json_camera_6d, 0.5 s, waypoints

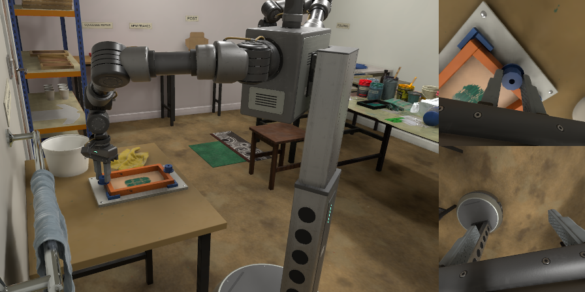R 219 -375 1758, -4 93 37, 49 -31 82, 110. L -410 110 1243, -4 93 37, -89 -20 40, 29. Base. Camera 643, 4 -93 -37
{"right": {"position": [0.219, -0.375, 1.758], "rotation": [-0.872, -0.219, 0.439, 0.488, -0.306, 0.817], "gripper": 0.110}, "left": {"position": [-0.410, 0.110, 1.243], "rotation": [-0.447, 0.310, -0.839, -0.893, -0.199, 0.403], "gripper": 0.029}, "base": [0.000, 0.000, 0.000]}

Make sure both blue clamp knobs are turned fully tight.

{"right": {"position": [0.219, -0.375, 1.758], "rotation": [-0.871, -0.219, 0.439, 0.489, -0.306, 0.817], "gripper": 0.110}, "left": {"position": [-0.410, 0.110, 1.244], "rotation": [-0.484, 0.307, -0.819, -0.874, -0.209, 0.438], "gripper": 0.046}, "base": [0.000, 0.000, 0.000]}
